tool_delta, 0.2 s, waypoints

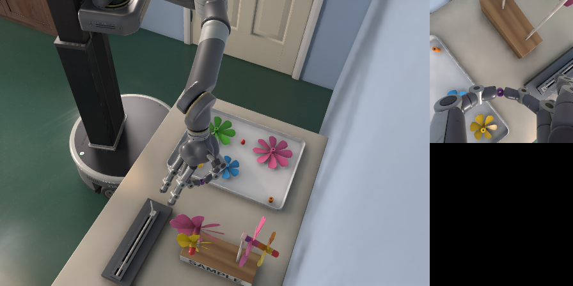R 11 998 587, 8 95 -30, -89 -7 -46, 11, tips 0 -20 157, 30 111 168, 0 14 160, -30 111 168. Camera 1120, 4 80 59, 100 -5 0

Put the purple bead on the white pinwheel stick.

R497551494497499509496t500502499i500500500m500498499r500500500
